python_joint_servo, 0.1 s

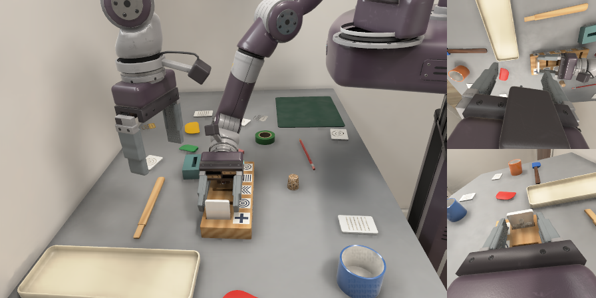R joints -43 94 20 43 -76 -61 -155, 308 303 56, -30 88 -37, 95 32 0, 62. L joints 35 27 26 102 0 24 -35, 359 399 230, 0 0 -100, 0 -100 0, 94. Torso joints 817. Base. Camera 57 763 484, 39 -78 -49, -91 -41 -6
right.servo_j([-0.754, 1.641, 0.345, 0.746, -1.324, -1.059, -2.712])
right.gripper.move(0.062)
left.servo_j([0.612, 0.478, 0.457, 1.785, 0.000, 0.422, -0.611])
left.gripper.move(0.094)
torso.move(0.817)
base.move(0.000, 0.000, 0.000)

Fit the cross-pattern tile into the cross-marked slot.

right.servo_j([-0.752, 1.631, 0.351, 0.754, -1.324, -1.061, -2.716])
